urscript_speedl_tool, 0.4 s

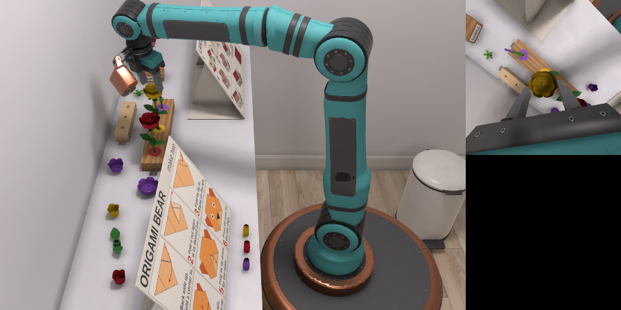R -238 839 1234, 10 98 14, 80 0 -60, 53. Base. Camera 1048, 0 67 74, 100 0 0

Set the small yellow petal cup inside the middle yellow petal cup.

speedl(in_tool([-0.167, 0.065, -0.036, 0.03, 0.00, -0.17]), a=5)
rq_move(157)
set_base([0.000, 0.000, 0.000])
